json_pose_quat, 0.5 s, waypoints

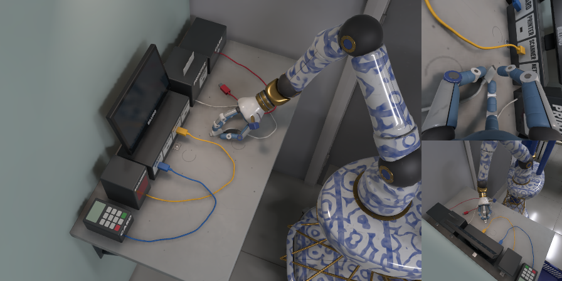R 516 -196 20, 78 31 -54, 57 -70 42, 25, tips 0 -20 146, 17 10 146, -18 11 146. Camera 493 611 1300, 3 -51 -86, -100 -6 0
{"arm": {"position": [0.516, -0.196, 0.020], "rotation": [0.036, 0.789, 0.385, 0.478], "gripper": 0.025, "thumb": [0.000, -0.020, 0.146], "index": [0.017, 0.010, 0.146], "middle": [-0.018, 0.011, 0.146]}}

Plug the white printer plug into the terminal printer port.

{"arm": {"position": [0.516, -0.197, 0.017], "rotation": [0.036, 0.789, 0.385, 0.477], "gripper": 0.016, "thumb": [0.000, -0.017, 0.145], "index": [0.013, 0.007, 0.144], "middle": [-0.013, 0.008, 0.144]}}
